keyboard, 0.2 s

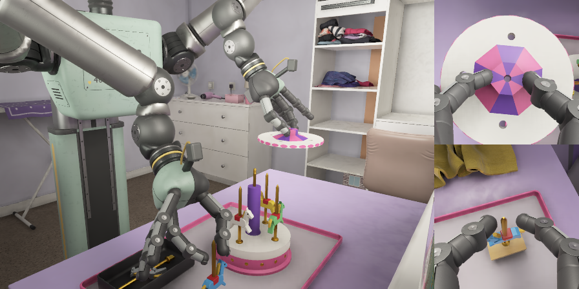R -9 251 409, 45 61 -65, -79 -5 -60, 18, tips 0 -19 145, 23 97 134, 0 17 147, -23 97 134. L 169 130 730, 50 81 -30, -58 5 -81, 26, tips 0 24 145, 23 -89 140, 0 -20 146, -23 -77 145. Camera 373, 0 23 97, 100 0 0

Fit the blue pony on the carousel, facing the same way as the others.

R> d1 r1 i2 q1 j3 z3 thumb 0 -2 0 index 0 2 -1 middle 0 1 0 ring 0 2 -1 L> x15
